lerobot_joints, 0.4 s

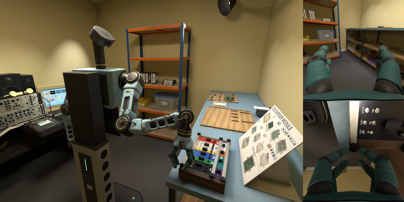R joints -44 6 94 108 31 -113 10, -127 -579 932, -26 1 -97, -2 -100 -1, 22, tips 19 -19 131, 19 19 131, -19 19 131, -19 -19 131. L joints -9 34 -80 37 48 96 89, 205 260 733, 83 -54 10, -55 -84 4, 112, tips 19 66 131, 19 -66 131, -19 -66 131, -19 66 131. Torso joints 767. Base. Camera -698 -720 1401, 86 42 -28, 44 -90 -2
{"right_j1.pos": -44.2, "right_j2.pos": 5.6, "right_j3.pos": 93.9, "right_j4.pos": 107.6, "right_j5.pos": 31.2, "right_j6.pos": -112.7, "right_j7.pos": 9.7, "right_grip.pos": 20, "right_thumb_x.pos": 18.7, "right_thumb_y.pos": -19.2, "right_thumb_z.pos": 130.6, "right_index_x.pos": 18.6, "right_index_y.pos": 19.0, "right_index_z.pos": 130.9, "right_middle_x.pos": -18.6, "right_middle_y.pos": 18.8, "right_middle_z.pos": 130.8, "right_ring_x.pos": -18.6, "right_ring_y.pos": -19.2, "right_ring_z.pos": 131.1, "left_j1.pos": -8.7, "left_j2.pos": 33.9, "left_j3.pos": -79.6, "left_j4.pos": 36.9, "left_j5.pos": 47.8, "left_j6.pos": 96.3, "left_j7.pos": 88.8, "left_grip.pos": 100, "left_thumb_x.pos": 18.6, "left_thumb_y.pos": 66.1, "left_thumb_z.pos": 131.1, "left_index_x.pos": 18.6, "left_index_y.pos": -66.0, "left_index_z.pos": 131.1, "left_middle_x.pos": -18.6, "left_middle_y.pos": -66.0, "left_middle_z.pos": 131.1, "left_ring_x.pos": -18.6, "left_ring_y.pos": 66.1, "left_ring_z.pos": 131.0, "t1.pos": 767.4, "forward.pos": 0.0, "left.pos": 0.0, "turn_left.pos": 0.0}

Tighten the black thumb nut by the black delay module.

{"right_j1.pos": -52.0, "right_j2.pos": -0.2, "right_j3.pos": 90.3, "right_j4.pos": 112.6, "right_j5.pos": 39.6, "right_j6.pos": -98.7, "right_j7.pos": -22.4, "right_grip.pos": 20, "right_thumb_x.pos": 18.9, "right_thumb_y.pos": -18.9, "right_thumb_z.pos": 130.6, "right_index_x.pos": 18.6, "right_index_y.pos": 19.1, "right_index_z.pos": 130.7, "right_middle_x.pos": -18.6, "right_middle_y.pos": 19.2, "right_middle_z.pos": 130.9, "right_ring_x.pos": -18.6, "right_ring_y.pos": -19.5, "right_ring_z.pos": 131.2, "left_j1.pos": -8.7, "left_j2.pos": 34.0, "left_j3.pos": -79.6, "left_j4.pos": 36.9, "left_j5.pos": 47.8, "left_j6.pos": 96.2, "left_j7.pos": 88.7, "left_grip.pos": 100, "left_thumb_x.pos": 18.6, "left_thumb_y.pos": 66.1, "left_thumb_z.pos": 131.0, "left_index_x.pos": 18.6, "left_index_y.pos": -66.1, "left_index_z.pos": 131.1, "left_middle_x.pos": -18.6, "left_middle_y.pos": -66.1, "left_middle_z.pos": 131.0, "left_ring_x.pos": -18.6, "left_ring_y.pos": 66.1, "left_ring_z.pos": 131.0, "t1.pos": 767.4, "forward.pos": -0.1, "left.pos": 0.1, "turn_left.pos": 0.0}
